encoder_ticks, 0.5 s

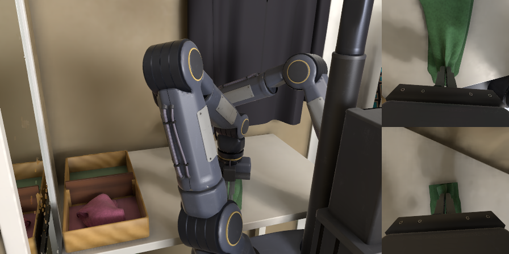R joints -38 49 -9 78 -15 43 10, 556 86 31, 32 19 -93, 50 -87 0, 3. L joints -49 12 -10 130 -17 52 27, 261 73 28, 0 0 -100, -41 -91 0, 4. Torso joints 292. Base. Camera -502 424 580, 88 -28 -38, -30 -95 1
1613,2606,1946,2939,1873,2532,2165,3,1490,2182,1938,3528,1856,2644,2355,4,292,0,0,2048

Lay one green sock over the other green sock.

1613,2619,1947,2937,1872,2523,2166,46,1499,2191,1933,3539,1853,2622,2347,44,292,0,0,2048
